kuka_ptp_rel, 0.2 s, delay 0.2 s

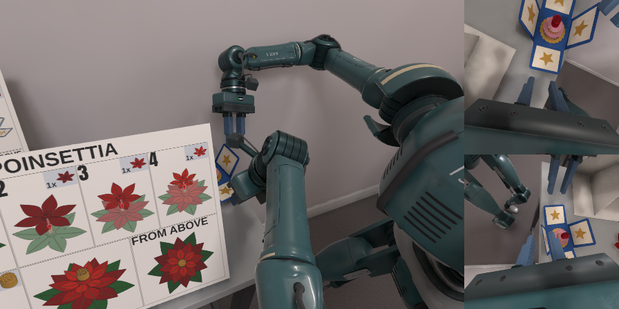R joints 82 71 -81 102 -55 79 -106, 413 -253 84, -11 62 -78, 75 57 34, 28. L joints 86 11 -88 107 -109 76 45, 394 -96 51, 23 -31 -92, -79 -61 0, 30. Torso joints 328. Base. Camera 456 326 539, -5 -75 -65, -100 -1 10

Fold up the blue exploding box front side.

R: PTP_REL {A1 -1.53, A2 -0.66, A3 -1.13, A4 -0.70, A5 -0.70, A6 -2.76, A7 -2.15}
R: GRIP(22.1)
L: PTP_REL {A1 -0.30, A2 0.02, A3 -0.30, A4 0.06, A5 -0.43, A6 -0.23, A7 0.12}
SET_torso({t1 3.3})
